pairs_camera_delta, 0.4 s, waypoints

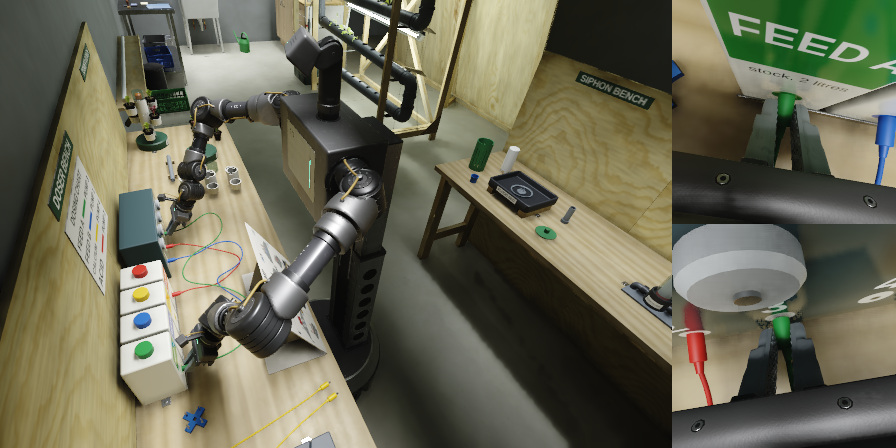R -681 28 1438, -57 75 34, -43 -62 66, 13. L -430 412 1027, -58 74 33, -41 -62 67, 13. Base. Camera 1071, 6 -75 -66

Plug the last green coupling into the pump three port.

R: position x=-4 y=+1 z=-1 rotation rx=-0.8 ry=-0.2 rz=+1.1 grip=-13 | L: position x=-2 y=+0 z=-1 rotation rx=-0.2 ry=-0.2 rz=+0.3 grip=-13 | base forward=+0 left=+0 turn_left=+0.1
